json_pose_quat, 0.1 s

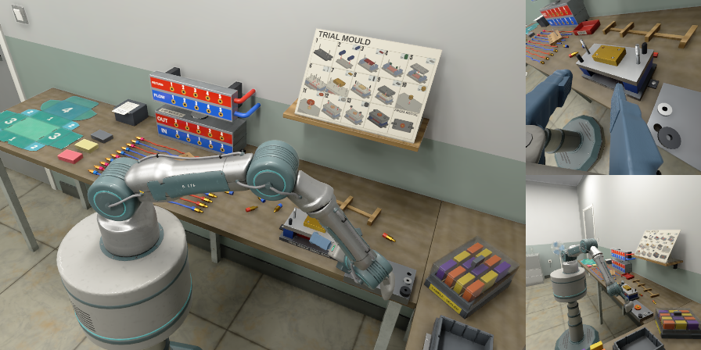R 469 -398 102, 47 70 -54, 50 -71 -49, 62. Camera -377 -811 1059, 62 51 -60, 65 -76 2
{"arm": {"position": [0.469, -0.398, 0.102], "rotation": [0.347, -0.862, -0.158, -0.334], "gripper": 0.062}}

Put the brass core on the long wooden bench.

{"arm": {"position": [0.487, -0.368, 0.115], "rotation": [0.294, -0.864, -0.295, -0.282]}}
